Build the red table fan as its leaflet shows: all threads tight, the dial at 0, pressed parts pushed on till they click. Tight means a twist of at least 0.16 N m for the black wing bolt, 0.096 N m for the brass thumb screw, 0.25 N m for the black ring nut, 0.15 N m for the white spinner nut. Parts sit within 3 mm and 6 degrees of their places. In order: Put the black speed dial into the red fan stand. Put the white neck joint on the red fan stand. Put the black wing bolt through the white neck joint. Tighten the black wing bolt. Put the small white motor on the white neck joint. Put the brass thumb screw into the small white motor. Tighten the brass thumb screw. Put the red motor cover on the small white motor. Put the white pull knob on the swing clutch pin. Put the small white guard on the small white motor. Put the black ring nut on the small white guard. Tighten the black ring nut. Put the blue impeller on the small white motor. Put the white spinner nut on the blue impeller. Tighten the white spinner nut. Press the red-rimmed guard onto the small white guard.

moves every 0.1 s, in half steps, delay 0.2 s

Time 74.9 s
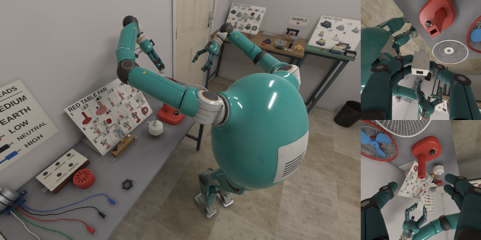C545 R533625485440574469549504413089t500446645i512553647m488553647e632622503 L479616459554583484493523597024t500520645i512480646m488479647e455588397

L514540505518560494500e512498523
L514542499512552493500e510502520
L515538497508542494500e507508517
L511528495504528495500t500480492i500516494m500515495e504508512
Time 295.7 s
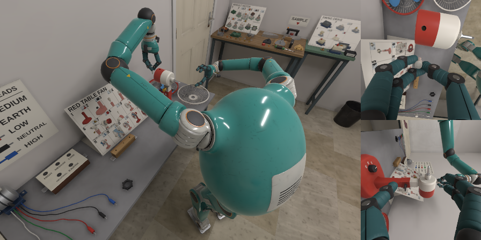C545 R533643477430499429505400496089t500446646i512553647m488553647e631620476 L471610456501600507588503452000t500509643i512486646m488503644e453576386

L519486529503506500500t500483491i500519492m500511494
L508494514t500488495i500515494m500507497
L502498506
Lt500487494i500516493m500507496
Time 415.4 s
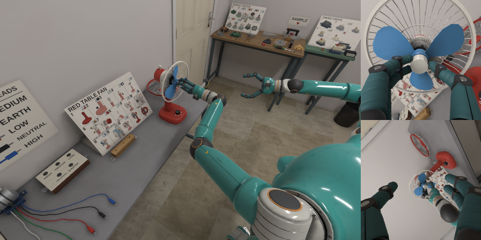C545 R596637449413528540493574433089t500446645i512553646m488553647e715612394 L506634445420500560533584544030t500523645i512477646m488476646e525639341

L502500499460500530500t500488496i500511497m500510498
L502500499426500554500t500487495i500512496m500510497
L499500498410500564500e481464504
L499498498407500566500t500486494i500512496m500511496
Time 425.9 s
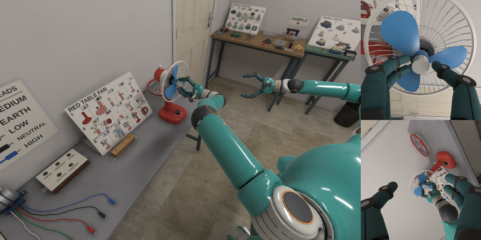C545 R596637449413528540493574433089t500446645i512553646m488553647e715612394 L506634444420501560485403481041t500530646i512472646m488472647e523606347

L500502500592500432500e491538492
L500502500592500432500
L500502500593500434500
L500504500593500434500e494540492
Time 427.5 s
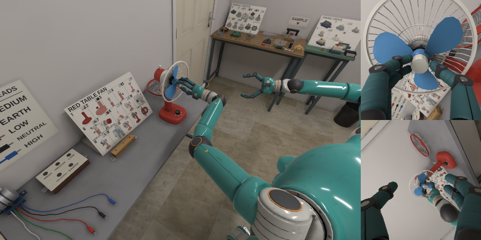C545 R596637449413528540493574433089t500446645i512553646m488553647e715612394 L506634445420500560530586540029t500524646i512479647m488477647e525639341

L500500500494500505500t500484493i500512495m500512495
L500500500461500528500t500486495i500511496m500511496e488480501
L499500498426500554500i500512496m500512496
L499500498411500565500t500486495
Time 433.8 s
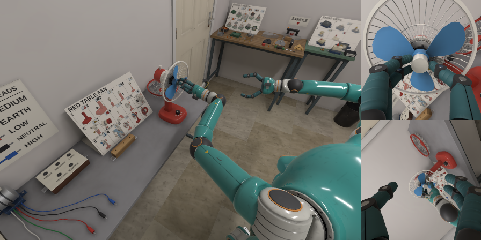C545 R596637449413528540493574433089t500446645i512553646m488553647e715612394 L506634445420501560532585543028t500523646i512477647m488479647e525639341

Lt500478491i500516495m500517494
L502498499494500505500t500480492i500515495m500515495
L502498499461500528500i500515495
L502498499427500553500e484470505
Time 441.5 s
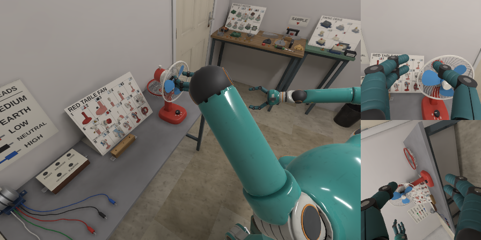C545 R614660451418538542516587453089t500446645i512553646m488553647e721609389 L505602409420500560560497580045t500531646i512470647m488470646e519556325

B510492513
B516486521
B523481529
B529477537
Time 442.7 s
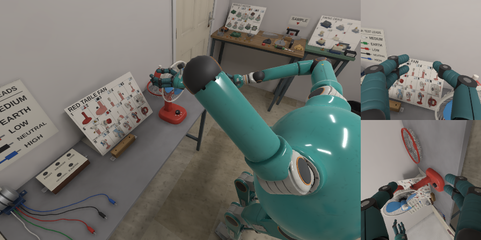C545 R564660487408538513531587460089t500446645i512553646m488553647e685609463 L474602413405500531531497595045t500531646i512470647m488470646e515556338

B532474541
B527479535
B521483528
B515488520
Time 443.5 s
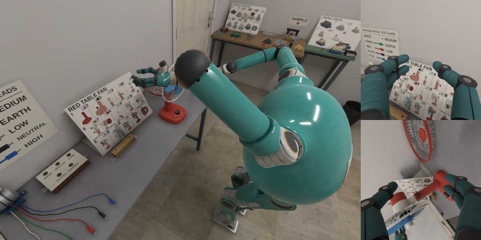C545 R534660499408538497537586466089t500446645i512553646m488553647e657609496 L458602411401500514514497599045t500531646i512470647m488470646e511556344

hold
hold
R520484500526492491500t500508500i500492500m500493500
R538468497550484483500t500513500i500488500m500488500
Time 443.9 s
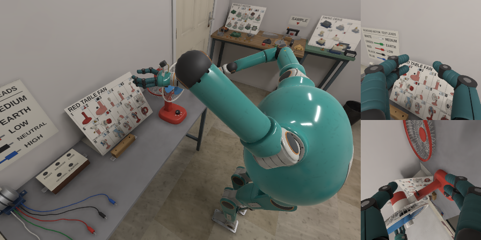C545 R534660499408538497537587466089t500446645i512553646m488553647e658609495 L458602411401500514514497599045t500531646i512470647m488470646e511556343

R535474504553482484500i500488500m500488500
R521494515544484485500i500488500m500488500
R503512525533488488500t500503500i500488500m500488500
R490522530524490492500t500503500i500488500m500488500
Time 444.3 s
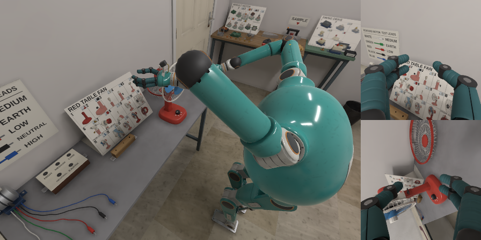C545 R541656501413549502549587503065t500458645i512540646m488540647e660595494 L458602410401500514514497599045t500531646i512470647m488470646e511556343

R484528529515494497500t500509500i500488500m500488500
R482526526504496499500t500512500i500495500m500495500e462494508 Le502500499
R482528526t500512500i500495500m500495500
R479526528498500501500t500501500e445478506 Le502500499
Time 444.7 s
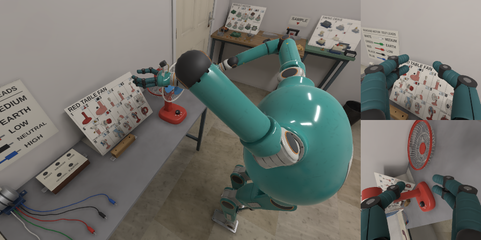C545 R539662507415552504552584516044t500466646i512527647m488527647e654595495 L458602410401500514514497599045t500531646i512470647m488470646e511556343

R480534527496500501500t500506498i500491498m500491498e444488509
R474532532495502504500t500503500i500498500m500498500e446504507
R467550536491504504500t500511497i500494498m500494498e434522509
R459554542486506505500t500502501i500502501m500502501e429536508
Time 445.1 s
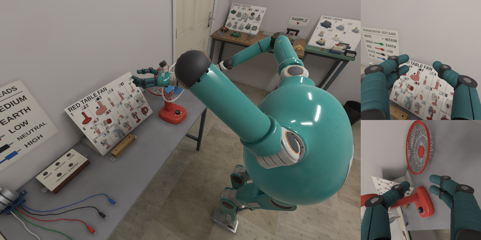C545 R533668513414551503550585514031t500473645i512522646m488522646e642593497 L458602410401500514514497599045t500531646i512470647m488470646e511556343

R456554542486508505500t500503500i500498500m500498500e428540503
R462550536488508504500t500497502i500503501m500503501e436540500
R469540528490506503500
R480528520492506503500
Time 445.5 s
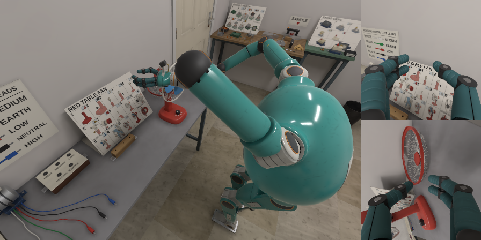C545 R524679521412547502547588503027t500477645i512521646m488521646e626601498 L458602411401500514514497599045t500531646i512470647m488470646e511556343

R487512512
R496508505497502500500
R498502501
hold
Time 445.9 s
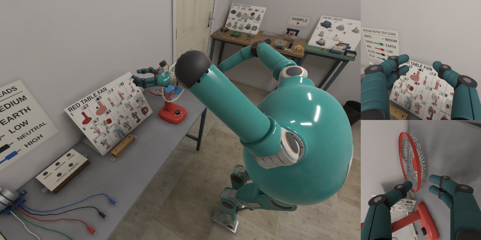C545 R521683524411546502546589498031t500475646i512523646m488523646e621605497 L458602410401500514514497599045t500531646i512470647m488470646e511556343

hold
R470510497502502499500t500501499
R444520494503502498500t500505498i500497499m500497499
R436526495503500498500t500503500i500498500m500498500
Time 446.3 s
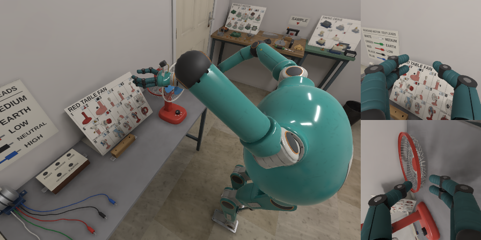C545 R516685524412547502547588498030t500476645i512523646m488523646e619606497 L459602410401500514514497599045t500531646i512470647m488470646e511556343

R446526500t500505499i500497499m500496499
R458522501t500510497i500492498m500492498
R471516501t500502500i500499500m500499500
R481510501t500496501i500501501m500502501
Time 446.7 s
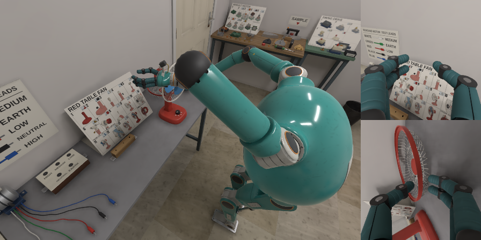C545 R506689524412547503547588499021t500482644i512520645m488519645e606612494 L458602410401500514514497599045t500531646i512470647m488470646e511556343

R487506499
Rt500496501i500502501
hold
R501500502
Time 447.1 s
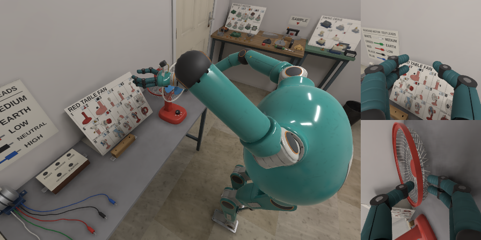C545 R503691524412547503547588499025t500478645i512520646m488521646e603615492 L458602410401500514514497599045t500531646i512470647m488470646e511556343

Rt500503500i500496500m500496500
Rt500504500
Rt500504500i500495500m500495500
Rt500504500i500495500m500495500
Rt500504500i500496500m500496500
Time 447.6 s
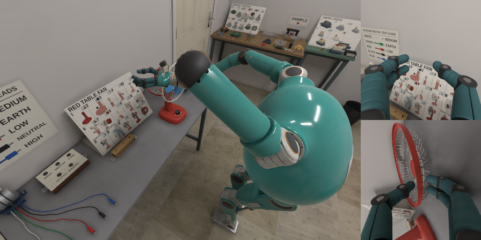C545 R503691524412547503547588499018t500481645i512517646m488517646e603615492 L458602410401500514514497599045t500531646i512470647m488470646e511556343

Rt500504500i500495500m500495500
Rt500504500i500495500m500495500
Rt500504500i500498500m500495500
Rt500499500i500501500m500495500
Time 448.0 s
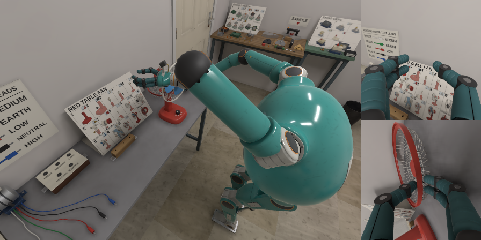C545 R503691524412547503547588499009t500486645i512512647m488512646e603615492 L458602410401500514514497599045t500531646i512470647m488470646e511556343

Rm500495500
Rt500506498i500494498m500496498
Rt500519491i500485494m500489494
Rt500529485i500478490m500481490
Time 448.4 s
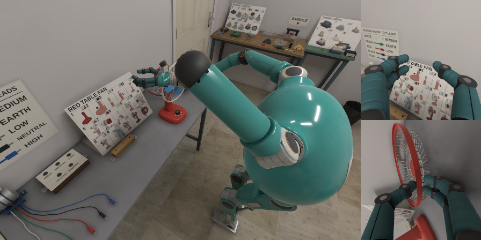C545 R503691524412547503547588499008t500485645i512512647m488508647e603615492 L458602410401500514514497599045t500531646i512470647m488470646e511556343

Rt500529483i500477489m500479489
R500496500t500527484m500478488
R500486500
R498470501501500502500
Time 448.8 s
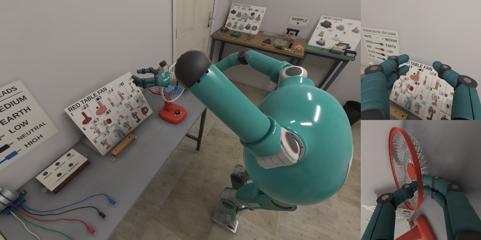C545 R503691524412548503548588499002t500490644i512509646m488509646e603615492 L458602410401500514514497599045t500531646i512470647m488470646e511556343

R500454500
R502444499
R500436500
R499440498
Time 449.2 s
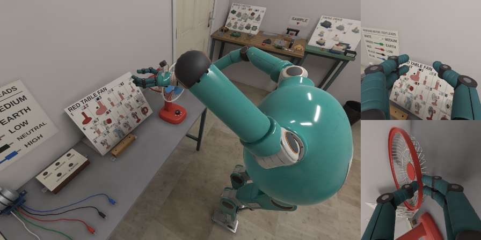C545 R503680524412547503547588500002t500490644i512509646m488509646e606607494 L458602410401500514514497599045t500531646i512470647m488470646e511556343

R499464498
R500488500
hold
hold
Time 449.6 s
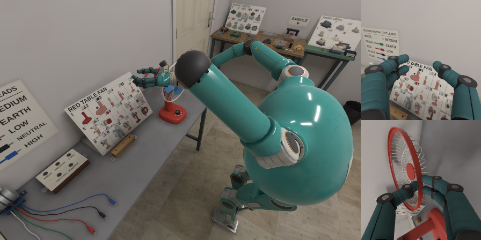C545 R503673524412547503547588500002t500490644i512509646m488509646e608601494 L458602410401500514514497599045t500531646i512470647m488470646e511556343

R556486506494508502500 L496472505523516491500t500495500i500505500m500504500e484498447
R613472509487514502500 L492446509546532481500t500495499i500504499m500503500e469502396
R636462506485518503500 L495440504552538476500t500487496i500510497m500509498
R632464500485518503500 L501452502551542475500t500497499i500503499m500502500
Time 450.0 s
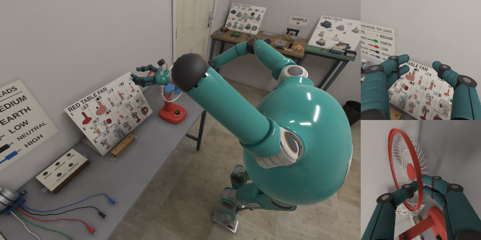C545 R515671525412547506547588493002t500490644i512509646m488509646e621597497 L457597412404504526525479595039t500528646i512473647m488472646e507556333

R631466496487518502500 L507464500549544472500t500491498i500507499m500507499
R629462490490518503500 L512472496547544470500t500505502i500497501m500499501
R629460482493516500500 L522482489544546468500i500497501
R625458475496516498500 L529490486538548467500t500506502m500497501
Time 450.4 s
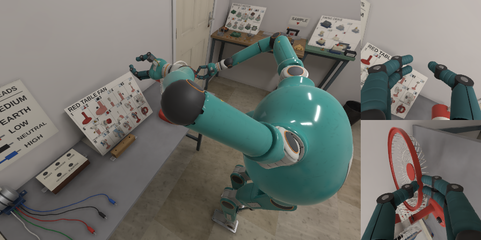C545 R548662524413547516543587477002t500490644i512509646m488509646e652591495 L460588413421508561543436564028t500523644i512478646m488477646e504561309

R615458467499512498500t500525485m500477487 L534500482531548467500
R603460461502508496500 L539510482525548469500
R595460450504504492500e592466425 L548520477517548470500
R588456438506498488500e582458412 L559530472508550467500
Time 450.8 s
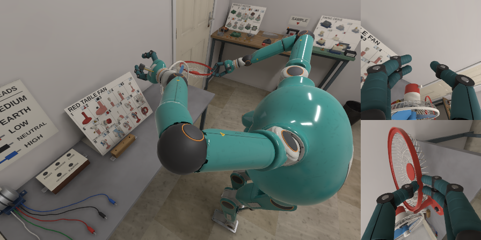C545 R570654518416550522543586472002t500489644i512509646m488508646e678585482 L467587410445508583542416535035t500527646i512475646m488475647e504571288

R574452421511488485500e578472410 L564538468501548467500
R554450408515476484500e574496411 L567546466493546470500
R531456397517462483500 L565556470485542473500
R506454406517456485500 L565546470482536479500
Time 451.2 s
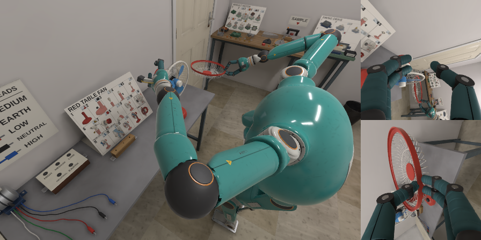C545 R587645502421557520555582482002t500489644i512509646m488508646e695580463 L482596404481516597530407521035t500527646i512475646m488475647e509577275

R486466406513450488500 L562556469475532479500e517484490
R465470402510442493500 L568566467469532478500e508500491
R446474396506436495500 L570574463466532478500e501508494
R433482398502434499500 L567570466467530482500e494510499
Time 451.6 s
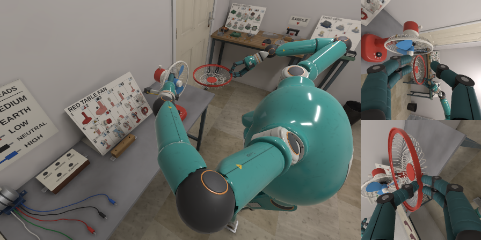C545 R584637481423564498563577513002t500489644i512509646m488508646e700586460 L498608396510533594521407531035t500527646i512475646m488475647e513574272

R425490404495436504500 L553558474472524486500e491510502
R419494413492442506500 L534540482481514491500
R420496422489450505500 L520522490489508495500
R428498436488458507500 L509508496
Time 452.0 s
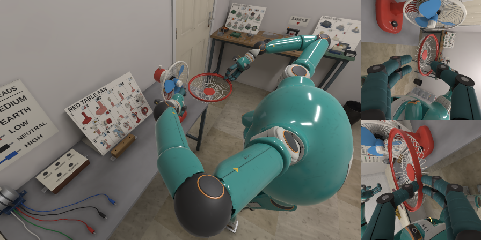C545 R565634456434562458547578541002t500489644i512509646m488508646e681586480 L510622390530549582518413546035t500527646i512475646m488475647e512576271

R441500454488468507500 L502502499499502498500
R460500472492480506500
R478500484495490504500
R492498493
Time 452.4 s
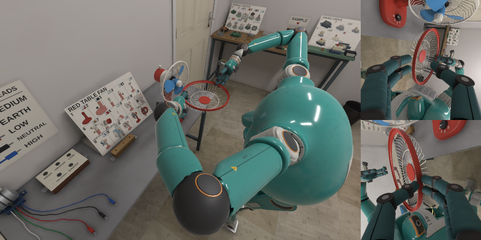C545 R555634447443557441536582545002t500489644i512509646m488508646e661584490 L511622389531550581518413547035t500527646i512475646m488475647e512576272

R499498498
hold
hold
L503508500511504495500
L504516499521510487500
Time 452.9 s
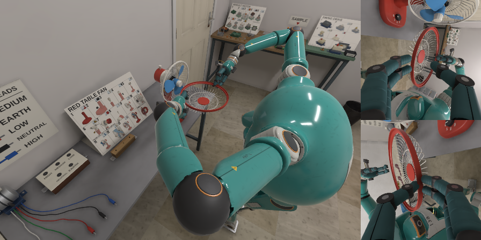C545 R554634446443556440535583544002t500489644i512509646m488508646e659584491 L511622389531550581518413547035t500527646i512475646m488475647e512576272

L503518498525512487500
L504516499525512487500
L507518500527512485500
L506518501527512485500
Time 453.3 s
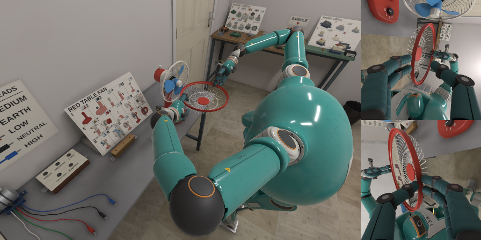C545 R554634446443556440535583544002t500489644i512509646m488508646e659584491 L512625389541535584513406532035t500527646i512475646m488475647e509582273

L506518501527512485500
L506518501525512487500
L506518501525512487500e474526532
L507516502527512485500
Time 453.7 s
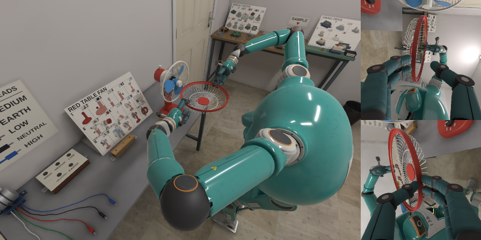C545 R554634446443556440535583544002t500489644i512509646m488508646e659584491 L513628389551513585504401513035t500527646i512475646m488475647e504588277

L509514506527508485500
L509512508525506487500
R500500500 L510506510521504487500
L511500512515500489500
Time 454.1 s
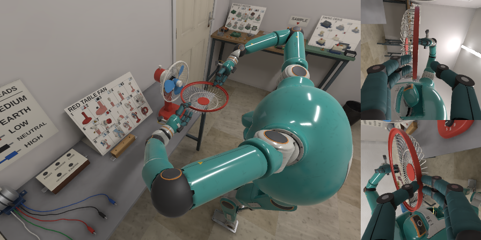C545 R554634446443556440535583545002t500489644i512509646m488508646e659584491 L515631390558488581492401491035t500527646i512475646m488475647e498596284

L508498511508500494500
Rt500525486i500479489 L506496508
L504498505
L504498505
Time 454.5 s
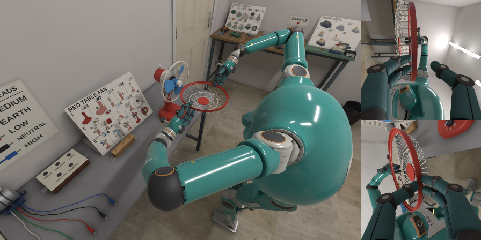C545 R554634447443556440535583544002t500490644i512509646m488508646e659584491 L517631392557479579487402484035t500527646i512475646m488475646e496599287

hold
Lm500498501
Lm500497501
hold
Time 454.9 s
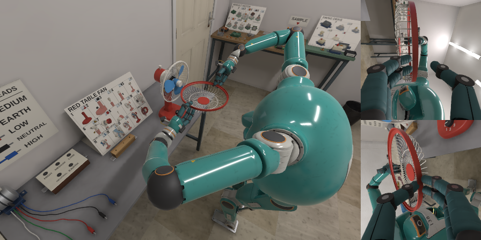C545 R554634447443556440535583544002t500490644i512509646m488508646e659584491 L517630393557479579487402484034t500527646i512475646m488477646e496599287

Rt500519490i500484492m500482490 Lm500496501
R500500497491498504500t500507497i500494498m500493497
R499498498483496510500t500499500i500501500m500501500 Lm500495502
R499498498479498513500t500498500i500502500m500502500
R498498497479498513500t500500499i500501500m500500499
R498498497481496514500t500500499m500500499 Lm500495502
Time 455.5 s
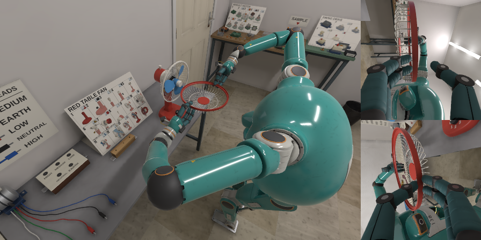C545 R554633447441545433528589535007t500487645i512512646m488511646e660585491 L517630393557479579487402484035t500527646i512475646m488476646e496599287

R499498496479496515500t500496500i500503500m500504500
R499498496478496514500t500494500i500505500m500506500 Lm500494502
R499498496479496513500t500493501i500506501m500508501
R499498498481496514500t500496501i500506501m500507500 Lm500493502
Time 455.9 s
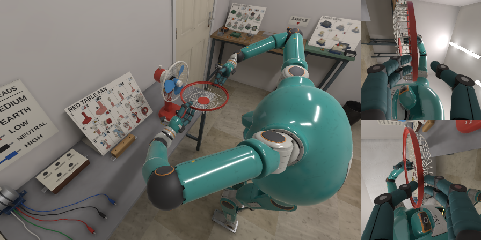C545 R554633447439530427519595523014t500484645i512516646m488515646e659587492 L517630393557480579487402484034t500527646i512475646m488476646e496599287

R499498498479496515500t500497501i500506501m500507500
R500498497479496515500m500503500
R500498497479496515500t500497500i500504501
R500498497479496515500i500502501
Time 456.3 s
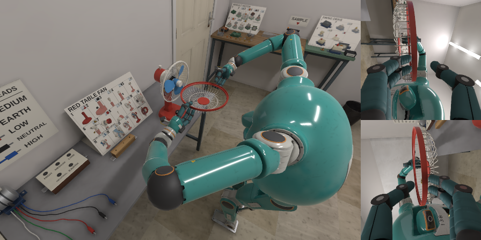C545 R554632448438513423509599510027t500479646i512524646m488523646e657589493 L517630393557480579487402484035t500527646i512475646m488475646e496599287

R499498498479496515500t500497500i500503501m500501500e473514510
R499500498479496515500 Lm500494502
R499500498479496515500t500497500i500504501m500503500
R502500499479496515500
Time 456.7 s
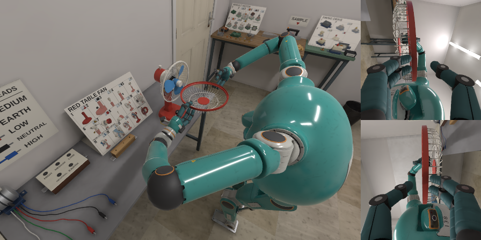C545 R555632449439493421496600494031t500476646i512525646m488523647e652592495 L517630393557480579487402484035t500527646i512475646m488475646e496599287

R500498497481496514500 Lm500494502
R499498496487498509500i500504502 L506498505
R497498492
L506498505
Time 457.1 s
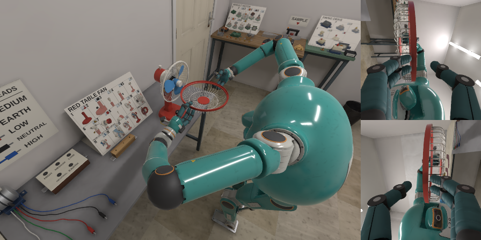C545 R555631449441480421489598484034t500474646i512524645m488525647e649597497 L517630393557480579487402484035t500527646i512475646m488474647e496599287

R497500490i500506503 L508498507
Ri500507503
R495498489i500508503 L506498508
Ri500509503
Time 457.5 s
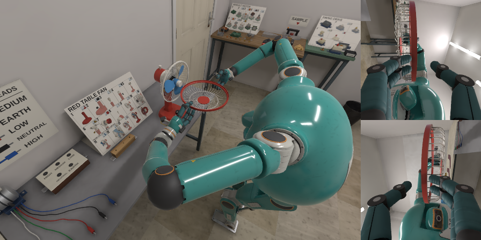C545 R555632449441480422489598484032t500474646i512522645m488525646e648597497 L517631393557480579487402484035t500527646i512475646m488475646e496599287

Ri500510504
Ri500511504m500502501 Lm500492503
hold
Ri500512503m500501500 Lm500491503
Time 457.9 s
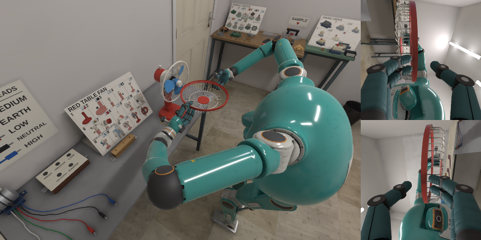C545 R555631449441480422489598484033t500474646i512522646m488525646e648597497 L517631393557480580487402485034t500527646i512475646m488476646e496599287

R496498488497496500500i500513503 L507496510500500497500
R493498490495496496500 L504496512498500494500m500490503
R490498493491498492500i500513503 L499498513495500489500
R486498495489498488500i500513503 L496498515492500486500i500499501m500489503
